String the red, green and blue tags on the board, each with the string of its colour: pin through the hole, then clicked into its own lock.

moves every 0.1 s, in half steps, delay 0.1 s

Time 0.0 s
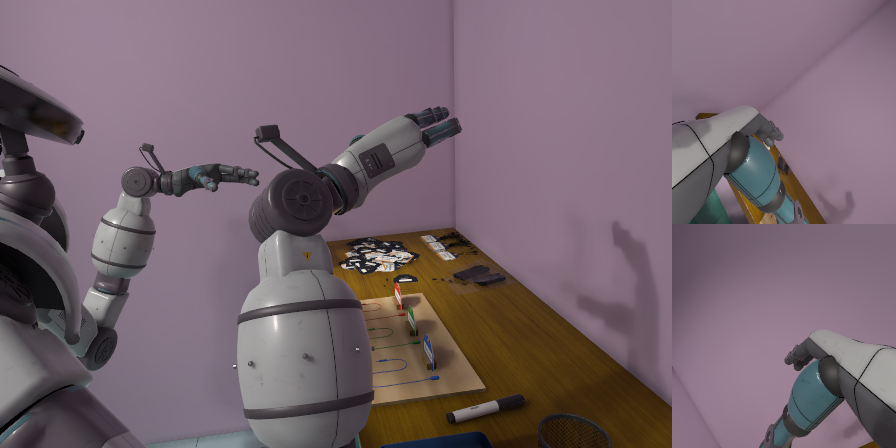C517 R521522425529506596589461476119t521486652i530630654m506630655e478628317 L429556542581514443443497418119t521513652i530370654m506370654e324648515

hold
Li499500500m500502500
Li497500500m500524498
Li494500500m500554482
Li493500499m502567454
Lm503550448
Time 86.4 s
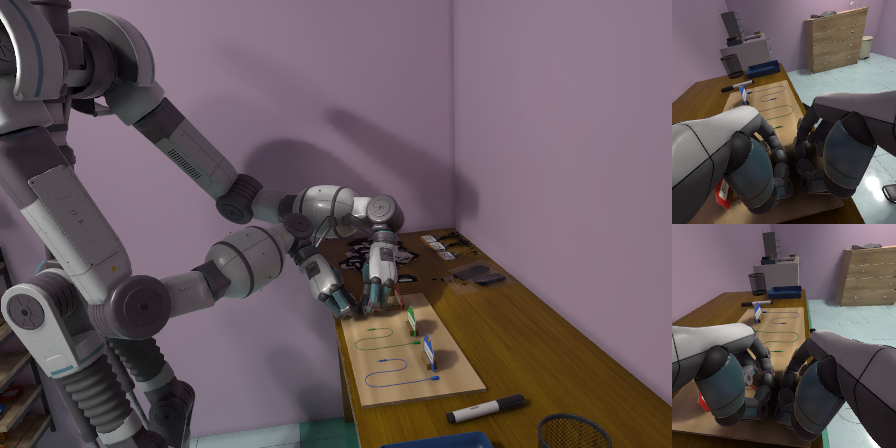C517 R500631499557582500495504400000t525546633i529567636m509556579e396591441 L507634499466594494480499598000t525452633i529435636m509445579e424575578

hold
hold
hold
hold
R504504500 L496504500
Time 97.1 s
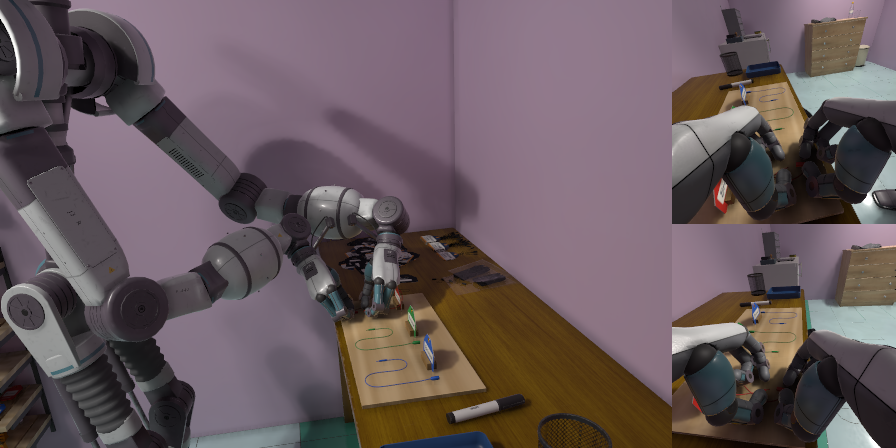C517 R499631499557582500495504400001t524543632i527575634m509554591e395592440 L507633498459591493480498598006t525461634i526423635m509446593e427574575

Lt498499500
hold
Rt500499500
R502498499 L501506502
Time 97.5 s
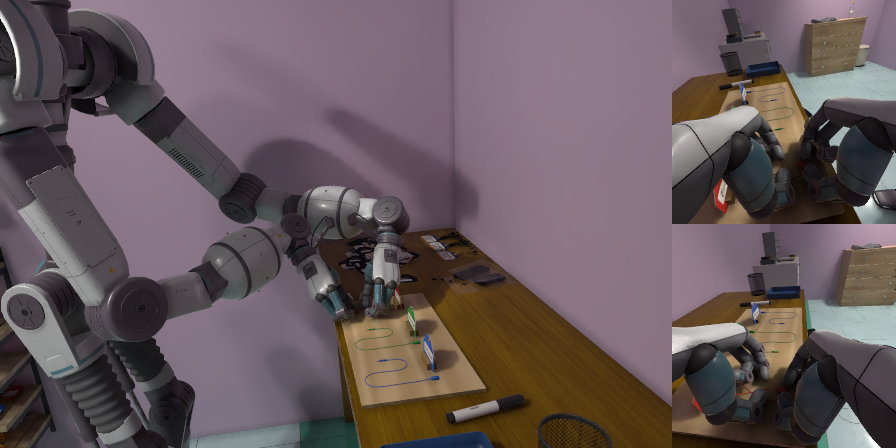C517 R499631499557582500495504400004t524540633i526576635m509554593e395592440 L507633497459591493480498598005t524460633i526423635m509446593e427574575

R502494499 L501508502
R504494495
R505500493e509498491
R506506494
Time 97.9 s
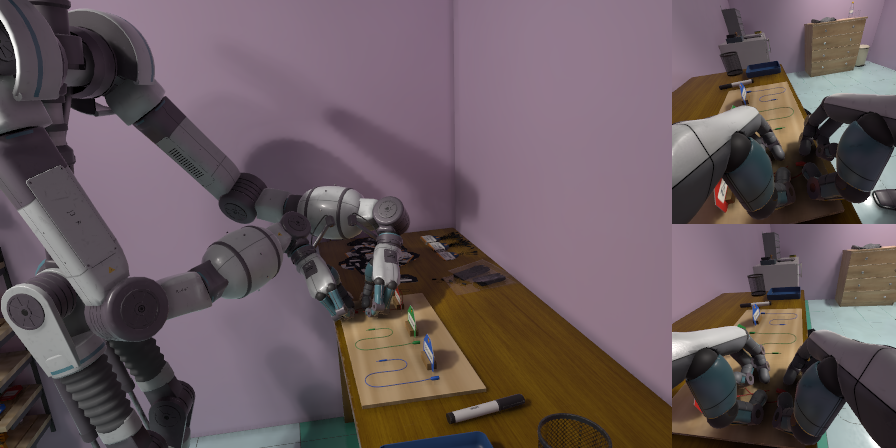C517 R499630498557582500495504400004t524540633i526576635m509554593e395592440 L507634498459591493480498598004t525459633i526423635m509446593e427574575

R504510498 Lt498501501
Li500501500
hold
hold
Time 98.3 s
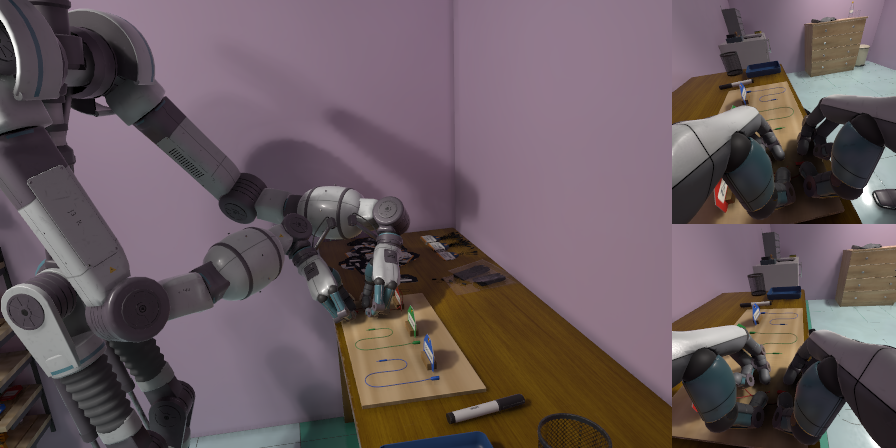C517 R500631498557582500495504400004t524540633i526576635m509554593e396591439 L507634498459591493480498598004t525459633i526424635m509446593e427574575

Rt500502501i500499501 Lt499500501i500502500
Rt500505501i501496501 Lt499496500i500505500
Rt500505500
Rt500504500i501495500 Li501505500
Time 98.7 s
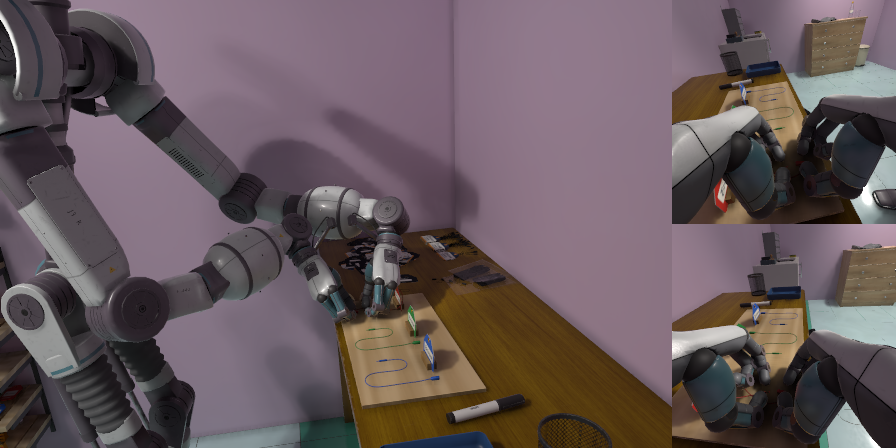C517 R500631498557582500495504400002t525541633i527575635m509554593e396591439 L507634498459591493480498598002t525459633i527426635m509446593e427574575

R502504499t499503500i500495500 Lt500497501i501505501
Rt499503500i500495500
Rt499503500i500495500 Lt499497501i500505500
Rt499504500i500495500 Lt499497500i500505499
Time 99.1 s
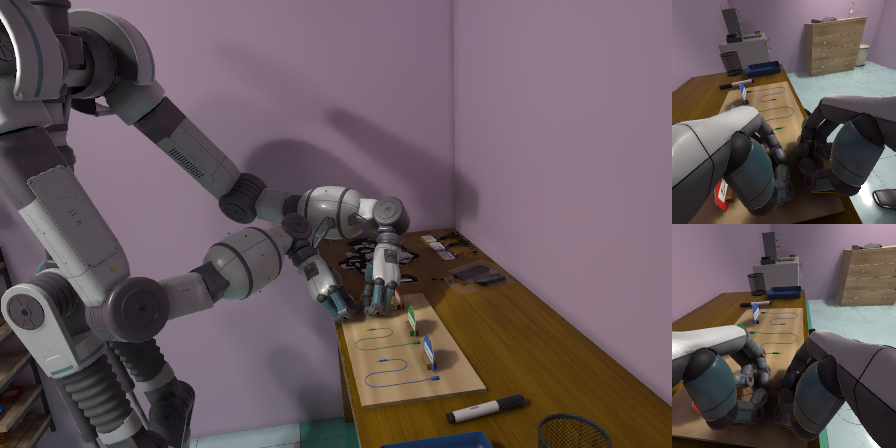C517 R500631498557582500495504400000t525546633i527569636m509554593e396591439 L507634498459591493480498598000t525455633i528432636m509446593e427574575

Rt499501499i500498499 Lt499497500i500505499
Rt500505498i501494497m500500497 Lt499497500i501504499
Rt501508496i502491495m500499496 Lt499501500i500501499
Rt501509496i502491495 Lt500497499i501504498m500500498
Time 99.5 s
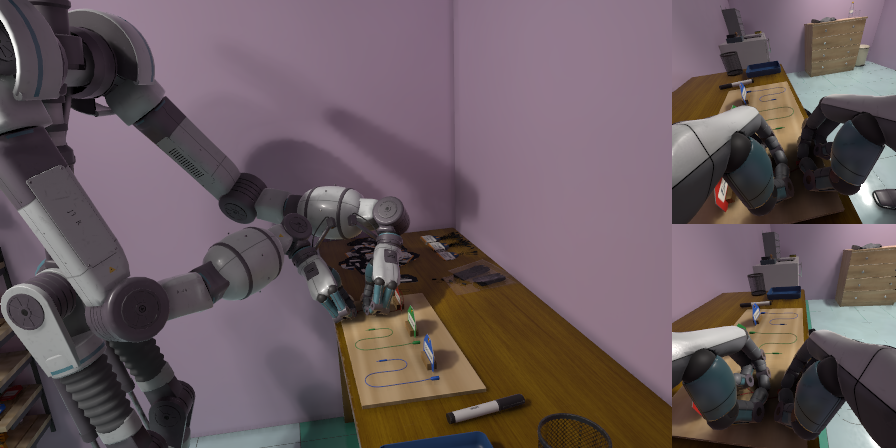C517 R500631498557582500495504400000t525546633i527567636m509554593e396591439 L507634498459591493480498598000t525453633i528436636m509446593e427574575

Rm500500496 Lt500494497i501507496m500501496
Rm500500496 Lt500492497i501508495
Rm500500496 Lm500500496
Rm500500496 Li502508495m500500496
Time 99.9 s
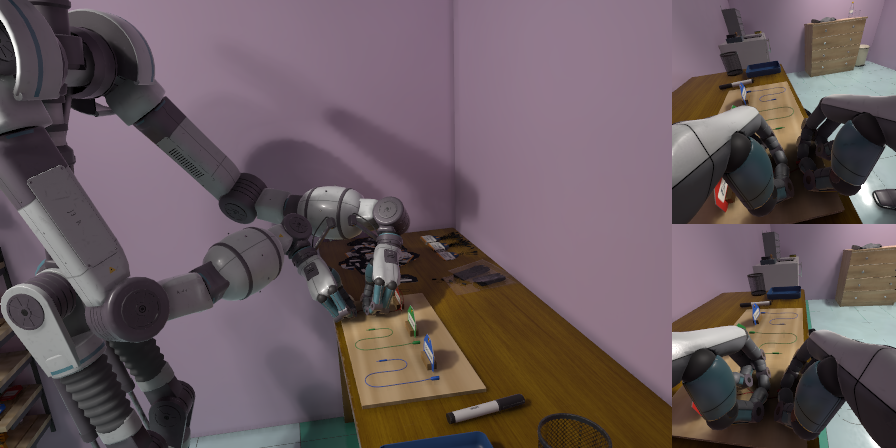C517 R500631498557582500495504400000t525546633i528567636m509554587e396591439 L507634498459591493480498598000t525453632i528436635m509446589e427574575

Lm500500496
Rm500500496 Lm500500496
hold
Rm500501497 Lm500500496
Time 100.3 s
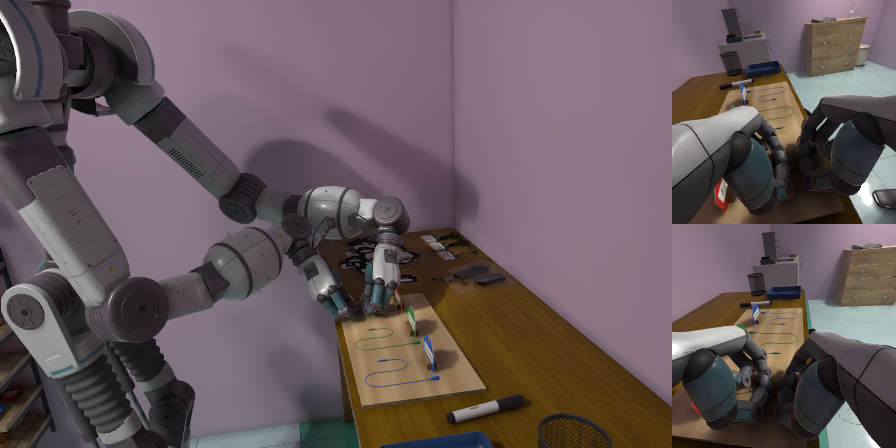C517 R500631498557582500495504400000t525546633i528567636m509554583e396591439 L507634498459591493480498598000t525453633i529436635m509446585e427574575

hold
Lm500500497
Rm500502498 L499504498m500499498
L499498498
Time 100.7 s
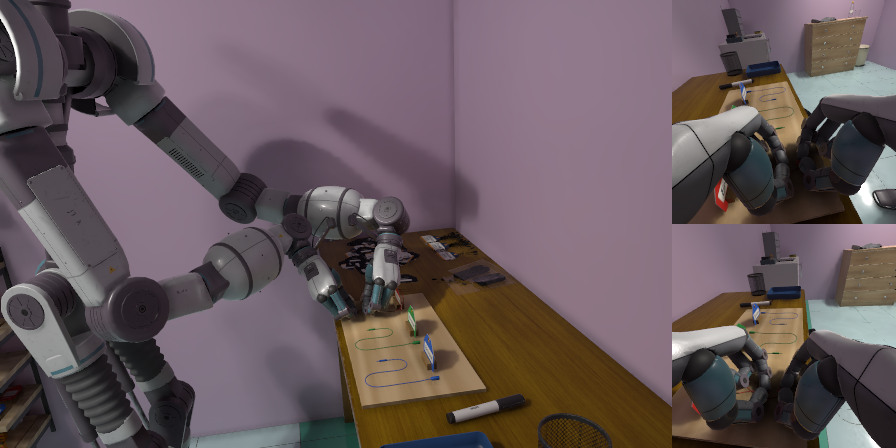C517 R500631498557582500495504400000t525546633i528567636m509554580e396591439 L507634498459591493480498598000t525453633i529436635m509446581e427574575

L497492495e506494506
L497490490t500493497i500507496m500499499e507490510
L497492486t500496498i500505497e509490509
Rt500508496i501492495 L496502484i500504498e509492504
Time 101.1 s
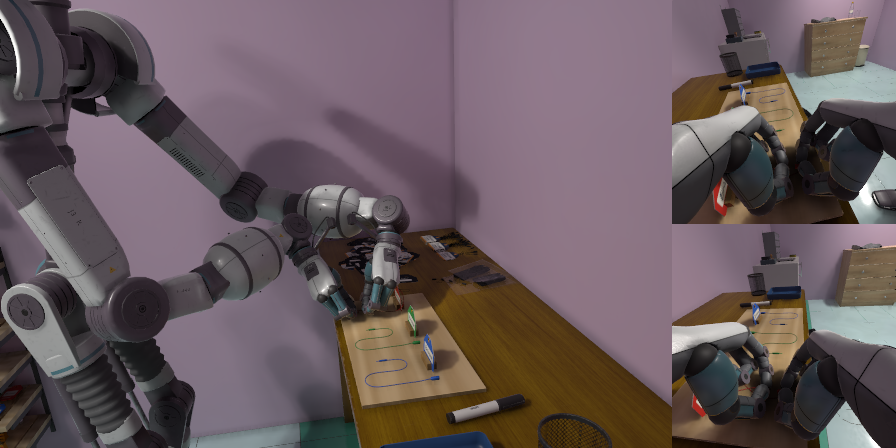C517 R500631497557582500495504400000t525546633i528567636m509556578e396591439 L506632497459591493480498598000t524453633i529436635m509445579e428573576

Rt500509496i501491495 L499506489e511494503
L504506495m500500501
L506508499
L506506499
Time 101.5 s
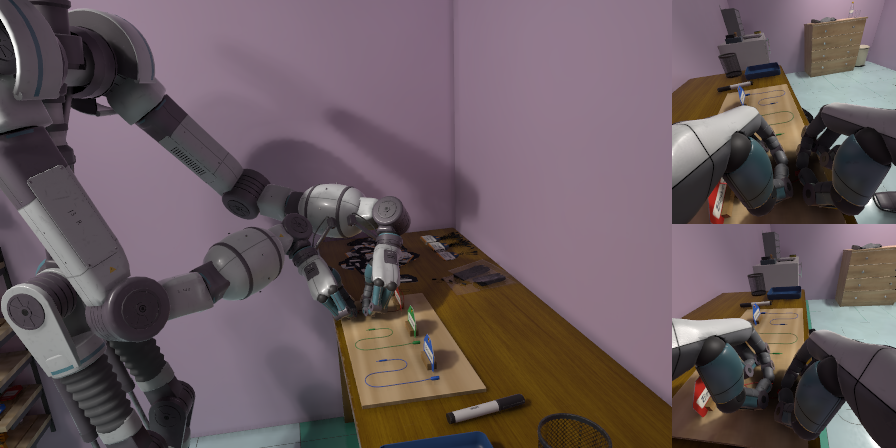C517 R500631497557582500495504400000t525546633i527567636m509556578e396591439 L506633494459591493480498598000t524453633i528436635m509444579e429572577

L504506500
hold
hold
Lt500497499i500503498
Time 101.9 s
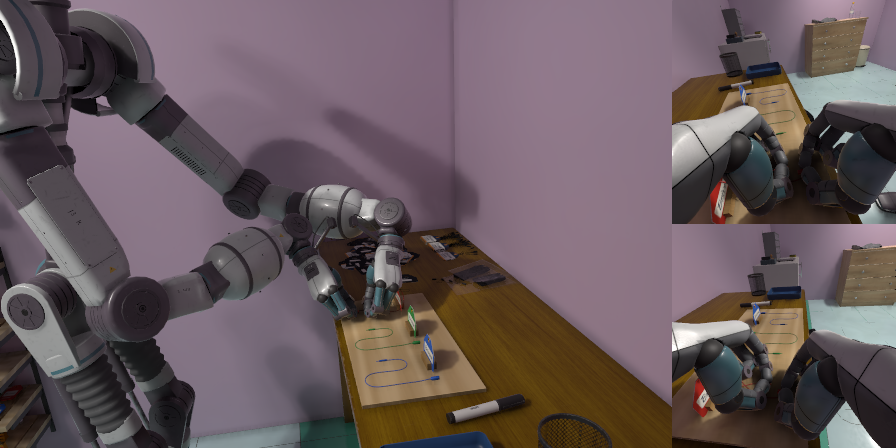C517 R500631497557582500495504400000t525546633i527567636m509556578e396591439 L507634494459591493480498598000t524453633i528436635m509444580e430572576

Lt500499500i500501500
Lt500501500i500499500
hold
Lt500502500i500499500
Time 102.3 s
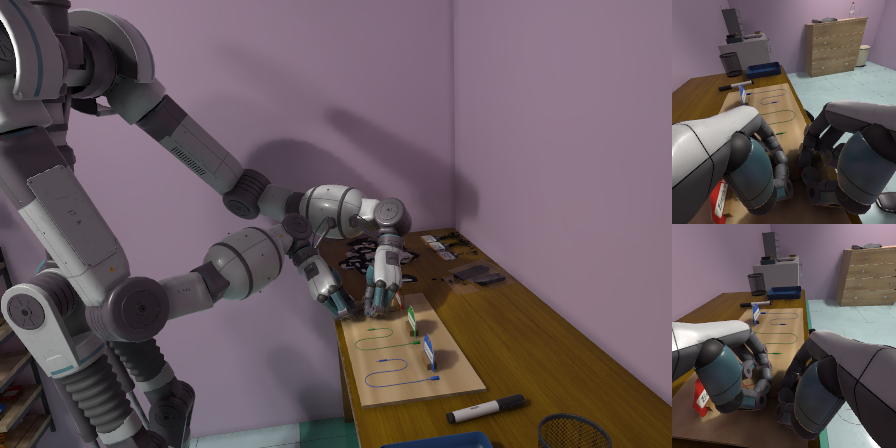C517 R500631497557582500495504400000t525546633i527567636m509556578e396591439 L507634494459591493479498598000t524453633i528436635m509444580e430572576

Li500499500
Lt500505500i500497500
Lt500510501i499491500m500501504
Lt499513502i498489500m500500507
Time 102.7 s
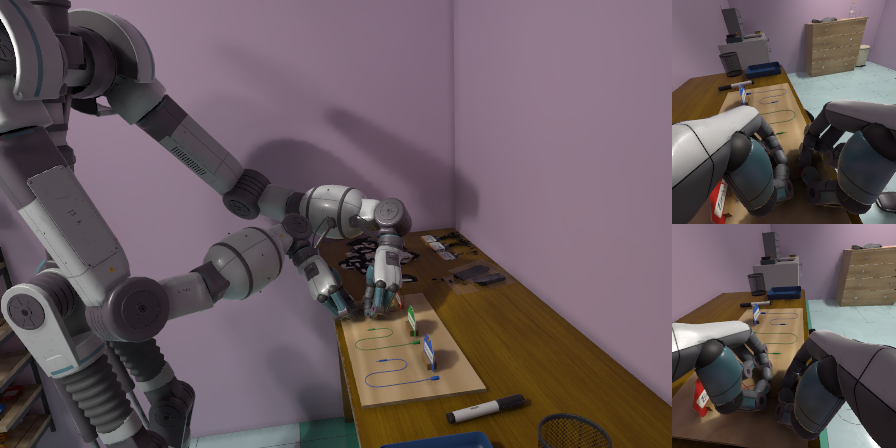C517 R500631497557582500495504400000t525546633i527567636m509556578e396591439 L507634494459591493480498598000t525454632i528434635m509444580e430572576

Lt499511501i498489500m500500507
Lt499508501i498492500m500500507
Lt499502501i499497500m500501507
Lt500498500i500501500
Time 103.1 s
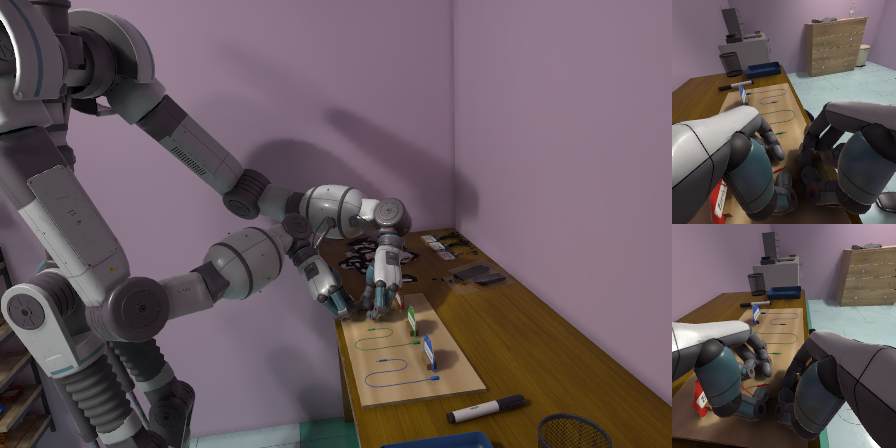C517 R500631497557582500495504400000t525546633i527567636m509556578e396591439 L507634494459591493480498598012t524466633i526422635m509445588e430572576

Lt500497500
L500502500t499496500
Lt500496500i500501500
hold
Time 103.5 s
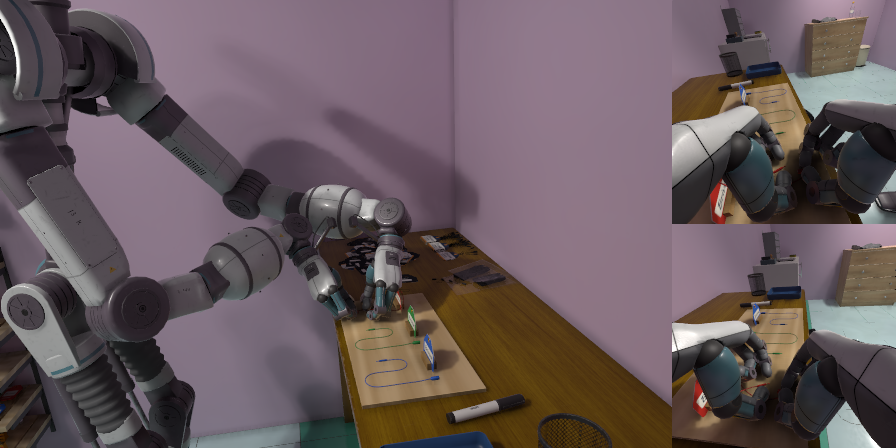C517 R500631497557582500495504400000t525546633i527567636m509556578e396591439 L507634494459591493480498598009t524464633i526423635m509446593e430572576

Lt500499500i500502500
Lt500497499i501505498m500500496
hold
Li501503499m500500496
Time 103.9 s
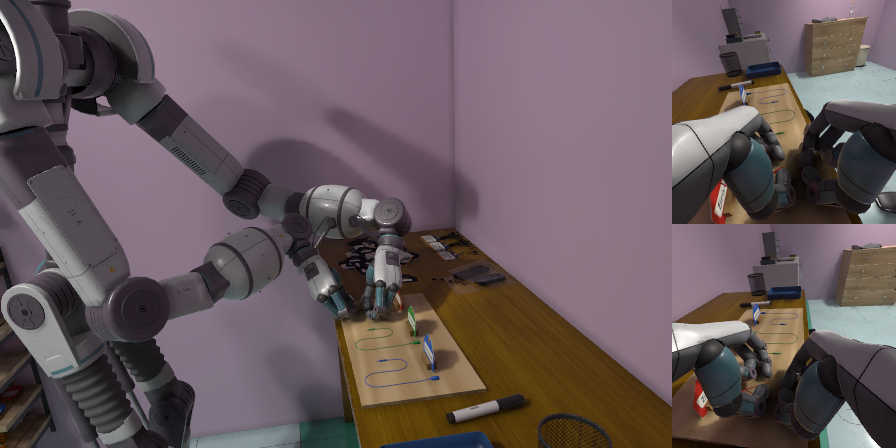C517 R500631497557582500495504400000t525546633i527567636m509556578e396591439 L507634494459591493480498598006t525461633i526424635m509446593e430572576

Lt499500501i499497502m500500503
Li499496502
L502498499t500501501
L500498500t500501501
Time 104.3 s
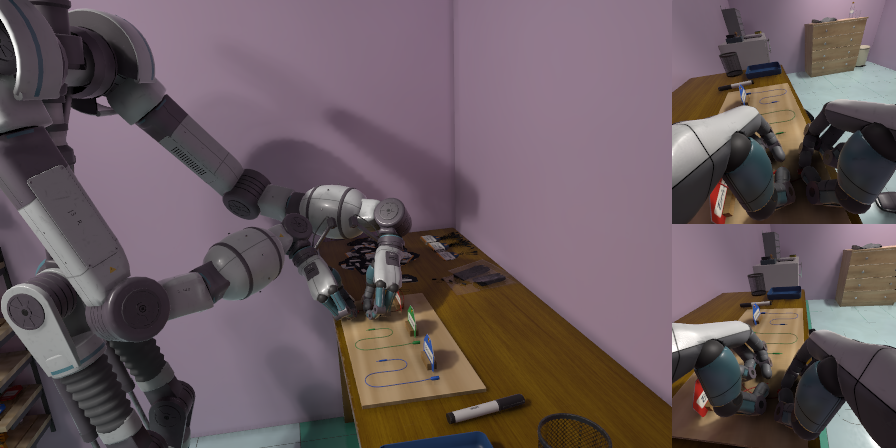C517 R500631497557582500495504400000t525546633i527567636m509556578e396591439 L507634494459591493480498598003t524459632i527425635m509446591e430572576

L500494500
L502492499
L509492500
L513494502
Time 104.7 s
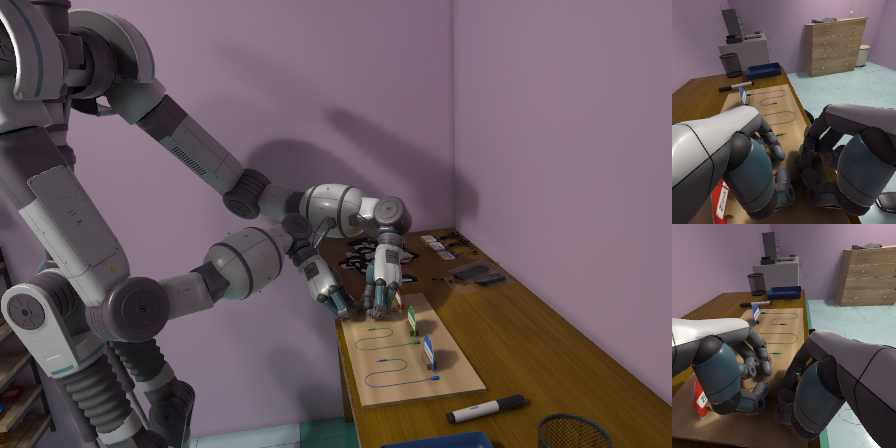C517 R500631497557582500495504400000t525546633i527567636m509556578e396591439 L507632494459591493480498598005t524460633i526424635m509446592e430572576

hold
hold
hold
hold
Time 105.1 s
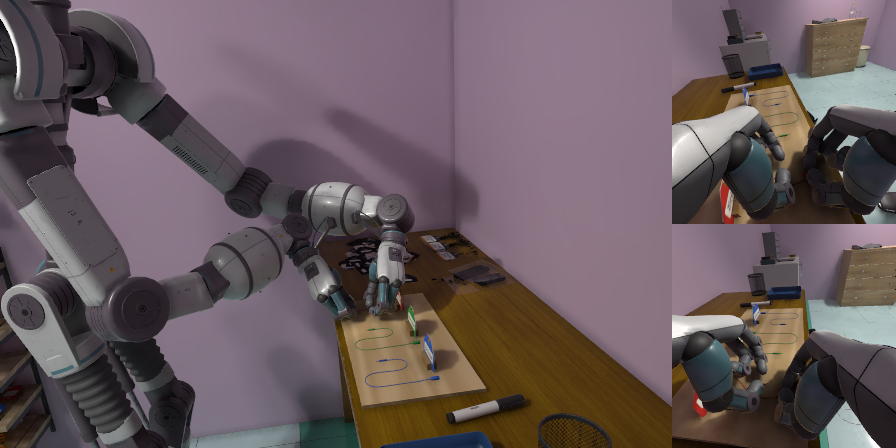C517 R500631497557582500495504400000t525546633i527567636m509556578e396591439 L509632494459591493480498598005t524460633i526424635m509446592e431571576

L502502504500496500500
L506504508500488500500
L508504511500478500500
L508504514498474501500
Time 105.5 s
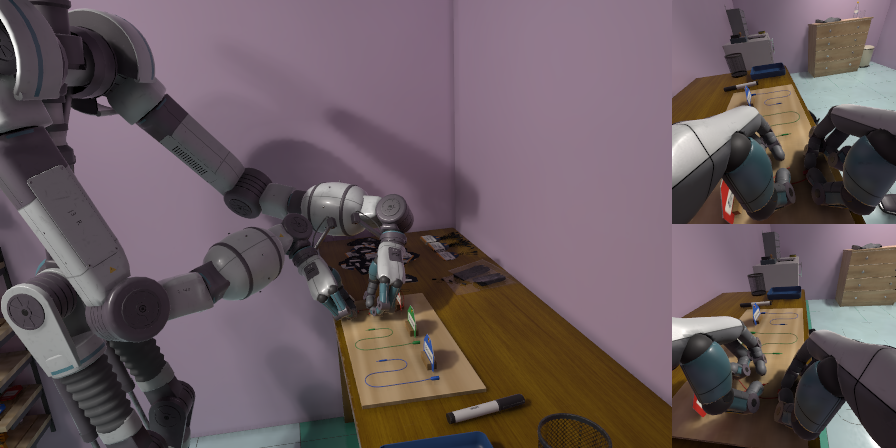C517 R500631497557582500495504400000t525546633i527567636m509556578e396591439 L509632495459591492476498597005t524460633i526424635m509446592e430571577

L506508511498484501500
L502512504500494500500
L502510499
L500510500
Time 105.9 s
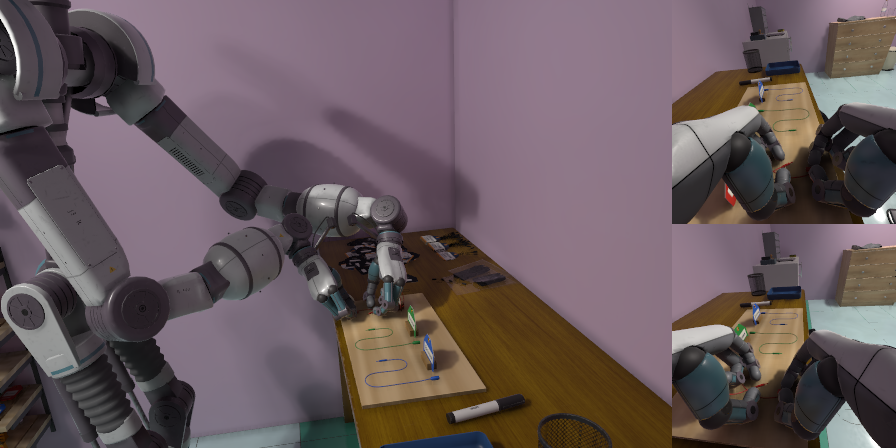C517 R500631498557582500495504400000t525546633i527567636m509556578e396591439 L511633497460591486464499593005t524460633i526424635m509446592e427573579

hold
hold
Lt499499500i500502500
Lt499495500i500505500
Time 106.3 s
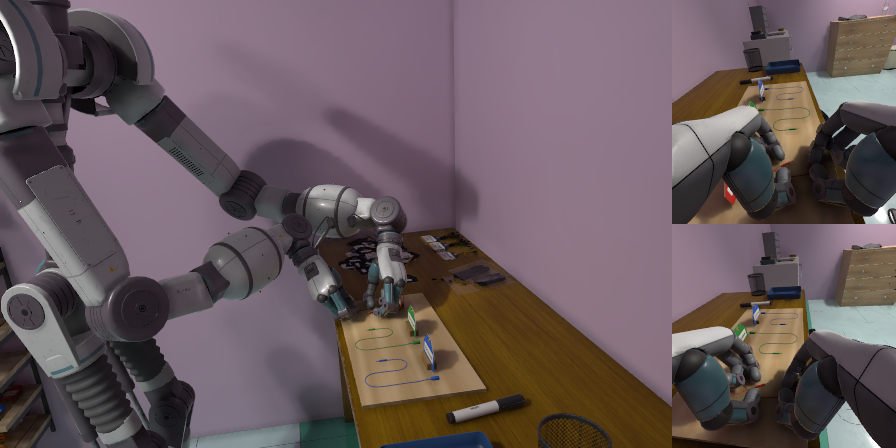C517 R500631497557582500495504400000t525546633i527567636m509556578e396591439 L511634497461591486464498593004t525459633i526424635m509446592e427573579

hold
Li500504501
Lt499498501i500504501
Lt499498501i500505500
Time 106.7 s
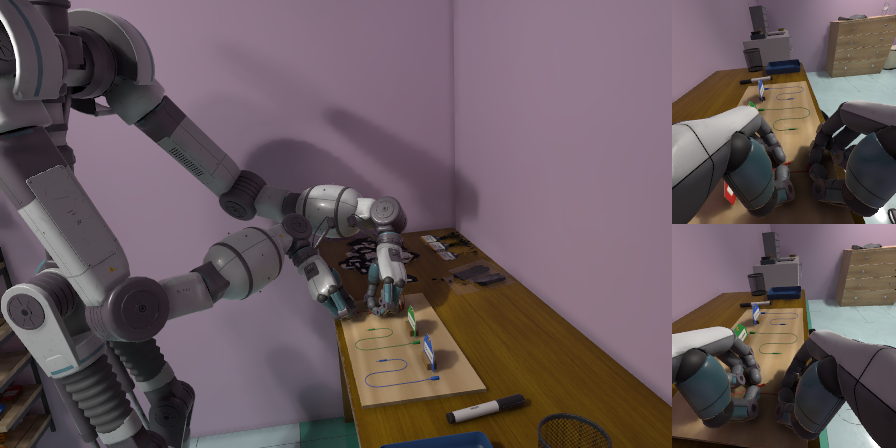C517 R500631497557582500495504400000t525546633i527567636m509556578e396591439 L511634497461591486464498593000t525455632i527428635m509446592e427573579

Lt500497501i501505500
Li501505500
Lt499497500i500505499
Lt499497500i500505499
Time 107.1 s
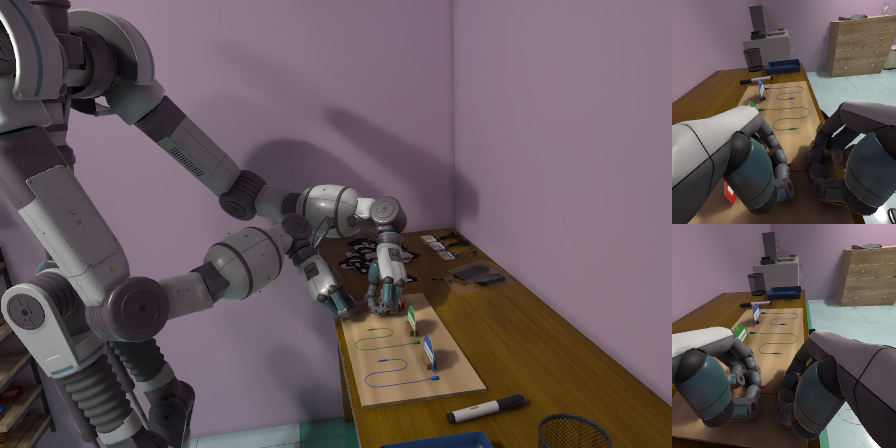C517 R500631497557582500495504400000t525546633i527567636m509556578e396591439 L511634497461591486464498593000t525453633i528434636m509446592e427573579

Lt499500500i500501499
Lt500497498i501504497m500500498
L499508498t500493497i502507496m500501496
Lt500492496i502509495
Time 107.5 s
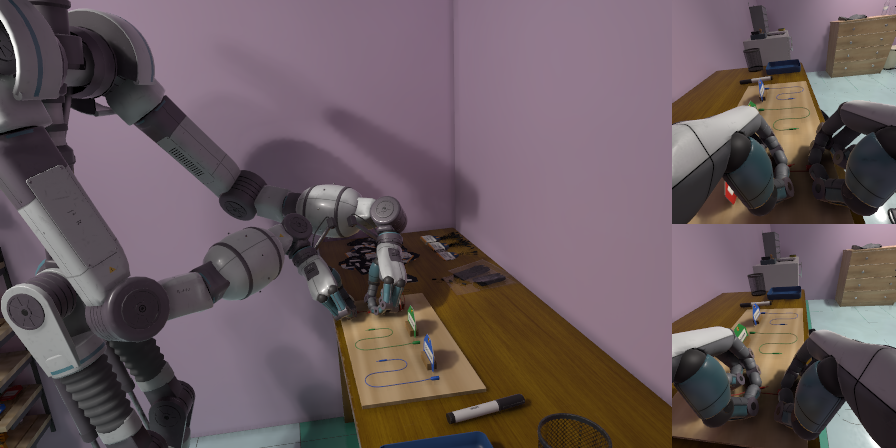C517 R500631497557582500495504400000t525546633i527567636m509556578e396591439 L511634497461591486464498593000t525453633i528435635m509446592e427573579

Lt500492497m500500496
Lm500500496
Lm500500496
Lm500500496
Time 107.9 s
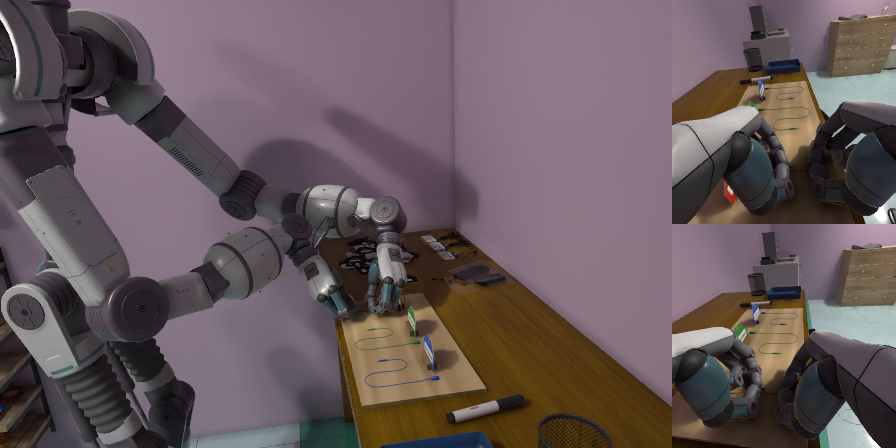C517 R500631497557582500495504400000t525546633i527567636m509556578e396591439 L511634497461591487464498593000t525453632i529435636m509446587e427573579

hold
Lm500500496
hold
hold
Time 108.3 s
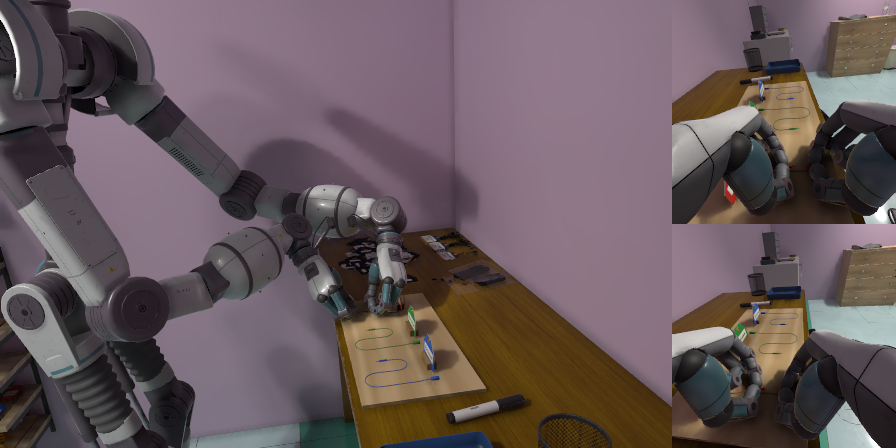C517 R500631497557582500495504400000t525546633i527567636m509556578e396591439 L511634497461591487464498593000t525453632i529435636m509446583e427573579

Lm500499498
hold
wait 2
Lt500493497i501506496m500499500
L499506498t500498499i500499498m500500505
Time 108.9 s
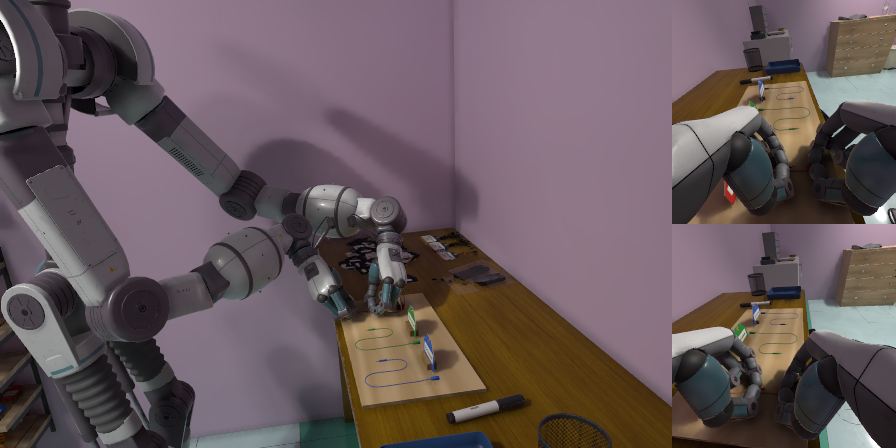C517 R500631497557582500495504400000t525546633i527567636m509556578e396591439 L511634497461591487464498593000t525453632i529435636m509445579e427573579

Lt499504500i499492499m500501511
Lt499506501i498489500m500500510
Lt499508502i498490501m500499508
L500504500t499508502m500500505
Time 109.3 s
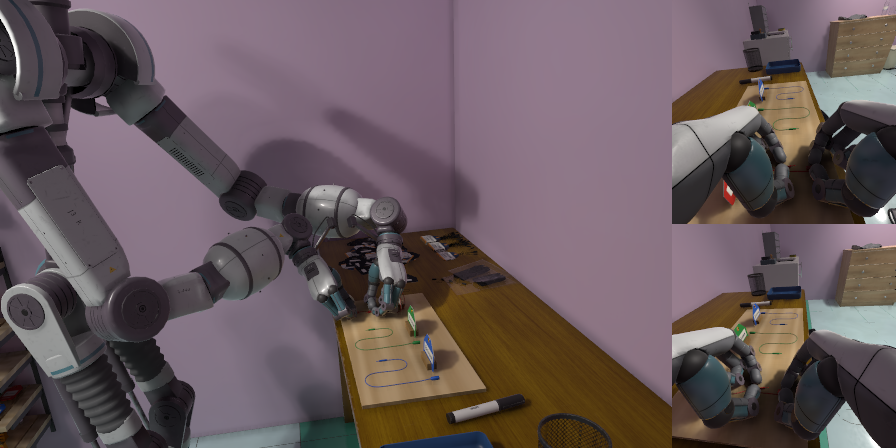C517 R500631497557582500495504400000t525546633i527567636m509556578e396591439 L511634497461591486464498593000t525455632i528428634m509445589e427573579

L500504500t499507502i499496501
Li499497501
Lt499504502i499498501
hold
L498504501500504500500t498503502i499499501
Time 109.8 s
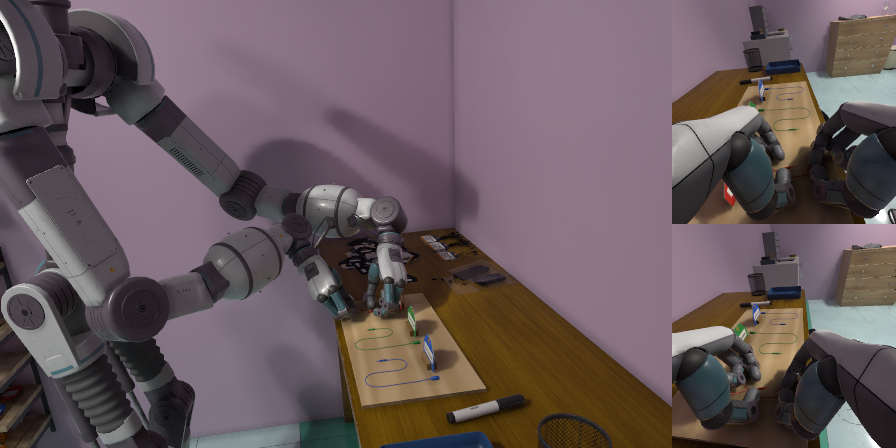C517 R500631497557582500495504400000t525546633i527567636m509556578e396591439 L511634497461591486464498593005t525460632i526423635m509446593e427573579

L498504501500508500500
L500506500500512500500
L501506502500514500500t499501501
L499508503501512502500t500497500i501503499m500500498
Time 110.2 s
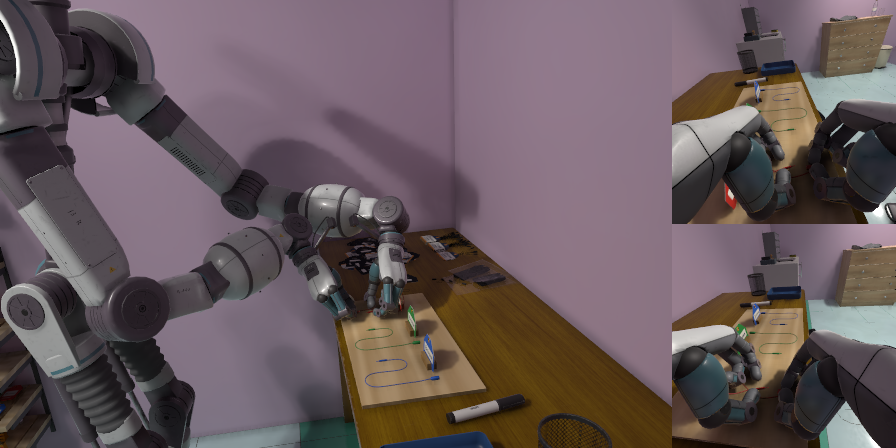C517 R500631497557582500495504400000t525546633i527567636m509556578e396591439 L511634497460591489470499595006t524461633i526423636m509446593e428572578

Lt500495499i501505498m500501496
Lt500494498i501506497
L500506500m500500496
Lt499503502i499497502m500499503
